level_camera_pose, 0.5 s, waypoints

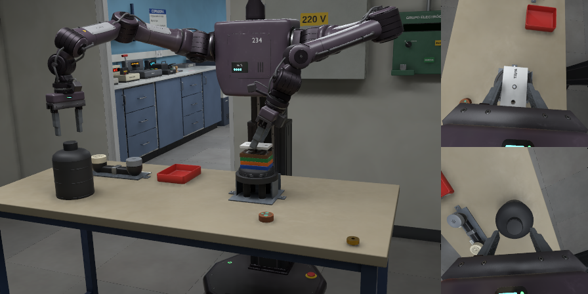R -495 286 1518, 0 100 -1, -68 0 -74, 65. L 102 329 1442, -42 89 17, 38 0 92, 53. Base. Camera 501, -1 23 97, 100 3 0
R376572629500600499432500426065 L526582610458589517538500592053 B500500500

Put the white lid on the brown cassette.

L526586611458589517538500592043
